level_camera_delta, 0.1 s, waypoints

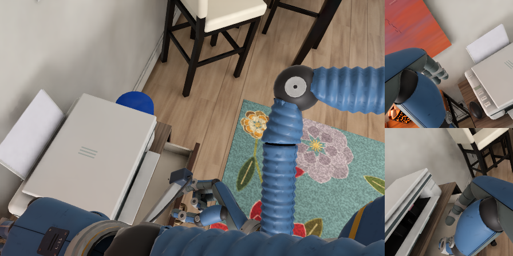R 66 925 278, -86 51 6, 13 10 99, 18, tips 26 44 198, 31 105 200, 8 70 120, -18 65 106. L -136 589 96, 0 100 0, 96 0 -29, 154, tips 26 17 196, 37 -167 198, 7 -168 200, -22 -169 194. Camera 1701, 10 86 51, 99 -11 0

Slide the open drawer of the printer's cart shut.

R550530480494490501499t500501499i501500500m499500500r500500499 L500500500500500500500
